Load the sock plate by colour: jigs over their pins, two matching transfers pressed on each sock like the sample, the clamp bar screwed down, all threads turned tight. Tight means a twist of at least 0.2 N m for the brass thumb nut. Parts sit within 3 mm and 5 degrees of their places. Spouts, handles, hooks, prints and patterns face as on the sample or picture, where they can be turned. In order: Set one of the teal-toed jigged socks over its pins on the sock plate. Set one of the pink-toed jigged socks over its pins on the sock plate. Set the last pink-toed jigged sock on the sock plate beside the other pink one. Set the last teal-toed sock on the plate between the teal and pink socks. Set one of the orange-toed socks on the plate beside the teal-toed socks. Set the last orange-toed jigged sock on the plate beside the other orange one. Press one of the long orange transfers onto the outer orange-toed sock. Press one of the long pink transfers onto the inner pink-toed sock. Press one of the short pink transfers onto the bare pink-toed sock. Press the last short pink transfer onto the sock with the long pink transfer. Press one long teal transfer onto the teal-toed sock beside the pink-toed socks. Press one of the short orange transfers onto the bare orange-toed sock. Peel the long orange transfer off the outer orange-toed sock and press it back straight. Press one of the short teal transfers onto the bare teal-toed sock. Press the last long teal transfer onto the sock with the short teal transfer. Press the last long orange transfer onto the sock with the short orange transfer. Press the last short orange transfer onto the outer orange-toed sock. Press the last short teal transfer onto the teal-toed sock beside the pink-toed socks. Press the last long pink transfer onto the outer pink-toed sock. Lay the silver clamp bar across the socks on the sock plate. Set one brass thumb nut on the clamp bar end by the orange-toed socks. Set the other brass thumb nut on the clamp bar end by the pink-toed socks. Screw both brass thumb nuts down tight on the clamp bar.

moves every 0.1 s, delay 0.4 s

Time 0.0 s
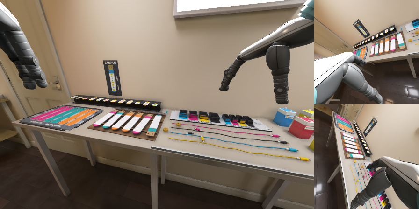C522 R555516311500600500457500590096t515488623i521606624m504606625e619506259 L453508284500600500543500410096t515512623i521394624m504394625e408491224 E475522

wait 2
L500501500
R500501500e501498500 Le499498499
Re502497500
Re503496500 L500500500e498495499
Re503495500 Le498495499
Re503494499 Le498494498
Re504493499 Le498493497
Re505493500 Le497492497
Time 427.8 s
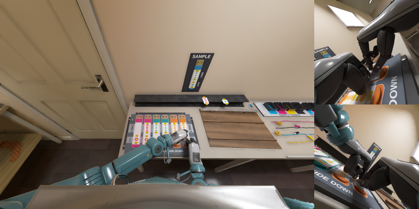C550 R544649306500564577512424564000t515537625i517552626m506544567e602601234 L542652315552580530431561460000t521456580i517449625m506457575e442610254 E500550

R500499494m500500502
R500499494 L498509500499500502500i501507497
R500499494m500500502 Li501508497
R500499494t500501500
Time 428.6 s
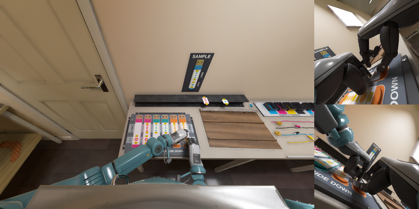C550 R544648304500564577512424564008t515529624i515561626m507544574e602601233 L542652315552580530431560460000t521456580i517452625m506457575e443610254 E500550

R500498492
R500499495 Li500504499
hold
hold
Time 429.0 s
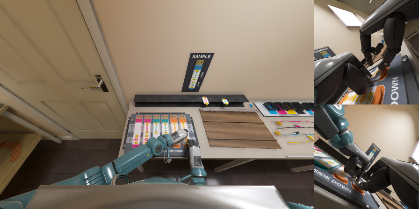C550 R544647301500564577512424564005t515532625i515561626m507544575e603601231 L542652315552580530431560460000t521456580i517452624m506457575e443610254 E500550

Li501505498
hold
hold
Li501506498
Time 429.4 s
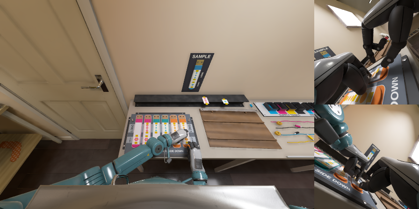C550 R544647299500564577512424564005t515532625i515561626m507544575e603600230 L542652315552580530431560460000t521456580i517452625m506457575e443610254 E500550

hold
hold
hold
R508497501t500497500i500503500 L498507499
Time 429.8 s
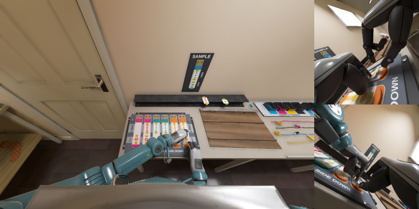C550 R544647299500564577512424564005t515532625i515561626m507544575e603600230 L542652315552580530431560460000t521456580i517452624m506457575e443610254 E500550

R518492502e516489503 L499505500
R531487503i500503500e526480503 L500500501
R540485506e531473503 L501497501
R544488515e529471506 L501497502
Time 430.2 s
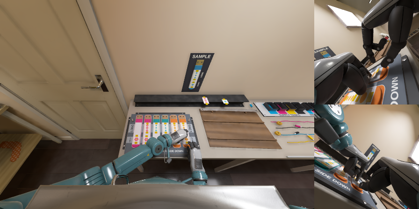C550 R544647299500564577512424564005t515532625i515561626m507544575e603600230 L542652315552580530431560460000t521456580i517451625m506457575e443610254 E500550

R543492526 L500500503
R542496535500501500500 L499504503i499500500
R541499539 L498507501i500498501
R541500541
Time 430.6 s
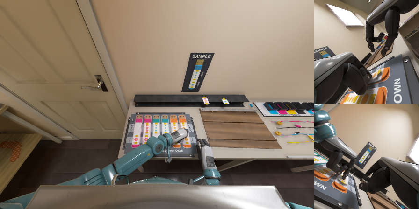C550 R558641301500564576512424564009t515530625i515564626m507544575e613593231 L543651315551581529430559460000t521456580i518455623m506457575e444611252 E500550

R542501541 L499503499i499497501
R542501541 L501498497
R542500541 L502495494
R541500540 L502496490i499498500
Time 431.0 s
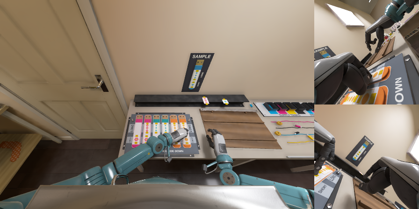C550 R575640316500564577513424564009t515529625i515564626m507544575e621583236 L543652316551580530430559460000t521456580i518454624m506457575e444610253 E500550

R541500540 L500500488i500499500
R540500540 L499505490i500499500
R541501540e495500521 L498507495
R541501540 Li500498501e496500503
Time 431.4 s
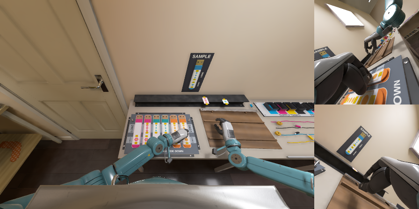C550 R595640335500564577513424564009t515529625i515564626m507544575e623578242 L543651313551581529430559460000t521456580i517452625m506457575e445611249 E500550

R540500539 L500500498
R533501533 L501496494i500498501
R526500525 L502495490i499500500
R515500514 L501498489
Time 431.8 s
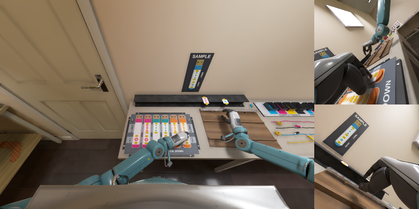C550 R610640350500564577513424564009t515529625i515564626m507544575e622578248 L543652311551581530430559460000t521456580i517453624m506457575e444612247 E500550

R506500505 L499503489i500501500
L498506492
L498508496
L499504500
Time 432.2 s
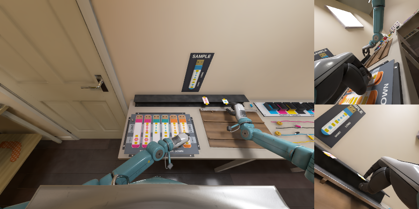C550 R623640363500564577512424564009t515529625i515564626m507544575e616580259 L543651307551581529430559459000t521456580i517451625m506457575e444613242 E500550

L500500500
L499494501i500502499
L495488503i500503499
L481485508i500501500
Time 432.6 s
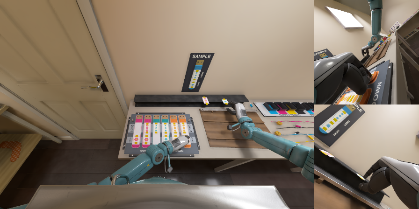C550 R624640363500564577513424564009t515529625i515564626m507544575e616580260 L542652305551580530430559460000t521456580i517450625m506457575e444613242 E500550

L466487513
L455488517
L450489519
L447490519e449488518
